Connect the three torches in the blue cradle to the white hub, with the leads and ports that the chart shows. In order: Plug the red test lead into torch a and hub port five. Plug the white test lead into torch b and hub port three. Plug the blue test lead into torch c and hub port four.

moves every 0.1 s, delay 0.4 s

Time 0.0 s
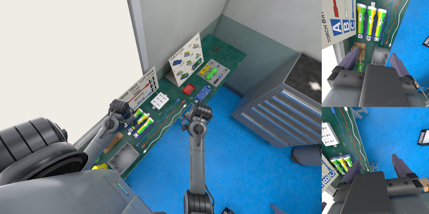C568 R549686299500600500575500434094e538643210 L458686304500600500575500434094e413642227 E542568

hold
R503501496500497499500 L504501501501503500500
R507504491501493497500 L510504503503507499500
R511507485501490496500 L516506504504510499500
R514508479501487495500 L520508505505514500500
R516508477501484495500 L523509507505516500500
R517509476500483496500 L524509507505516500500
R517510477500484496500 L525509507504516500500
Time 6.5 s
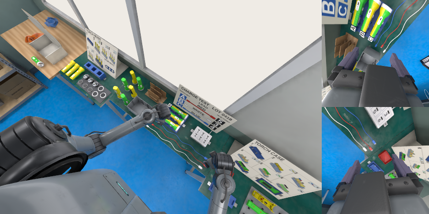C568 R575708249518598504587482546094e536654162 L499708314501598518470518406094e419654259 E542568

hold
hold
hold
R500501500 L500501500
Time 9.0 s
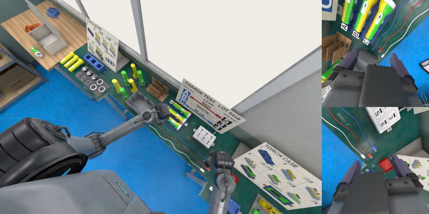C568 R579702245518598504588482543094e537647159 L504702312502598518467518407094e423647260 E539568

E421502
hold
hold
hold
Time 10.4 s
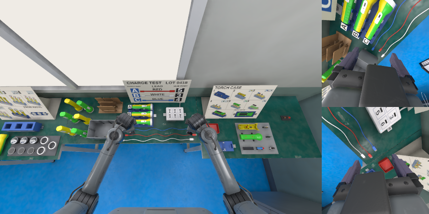C568 R547704298515598513534482592094e576647209 L445704298485598513534517408094e416646209 E500569

R510519493494494486471 L488519492493506514460
R509519493494494486500 L488519492494506514472
R510519493493494486500 L488519492494506514500
R510520493493494486500 L488520493493506514500
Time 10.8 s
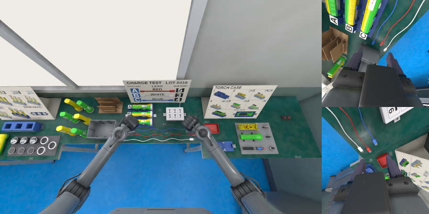C568 R552712295535594507521485596047e583644219 L440712294465594506522515404057e409644219 E500569

R509522493494494486500 L488522493493506514500
R509522494494494487500 L489522493494506513500
R508520495495495489500 L491520494495505511500
R505518496496496492500 L493518496496503508500
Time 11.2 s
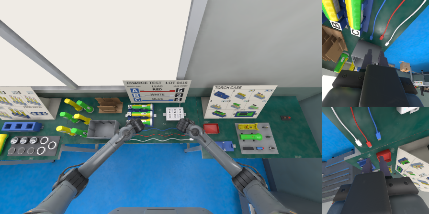C568 R556721292554584502510491599025e583642230 L434720291446584502511509401022e408642229 E500569

R503515498498498496500 L497515498498501504500
R501511500499499499500 L499511499
R500507500 L501507500
R499504500 L500504500
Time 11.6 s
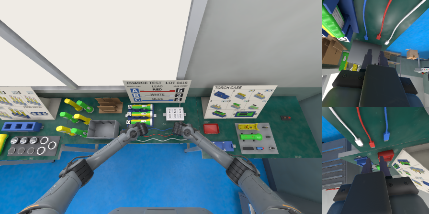C568 R560730289569572501500498600025e576641238 L429730288431572500502501400022e414641236 E500569

hold
hold
hold
hold
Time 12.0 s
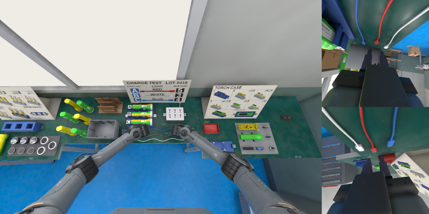C568 R561734289571571501499500600025e573641239 L429734288429571499501500400022e417641237 E500569

R499506500 L501506500500501500500
R499511500 L501511500
R499513500 L501513500
R500513501 L501513500
R500510501 L500509500
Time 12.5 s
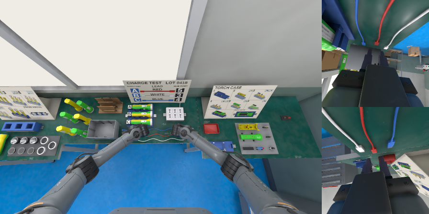C568 R561735289571571501499500600025e573641240 L429735288429571499501500400022e418641238 E500569

R499506500 L500506500
L500503500
hold
R500501500
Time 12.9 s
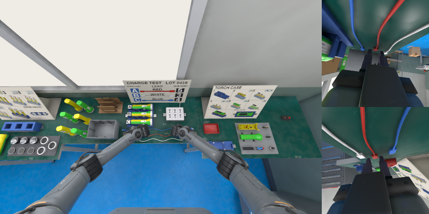C568 R560741289571571501499500600025e568641242 L429741288429571500500500400022e422641240 E500569

hold
R500501500500500500475 L501501500500500500478
hold
hold
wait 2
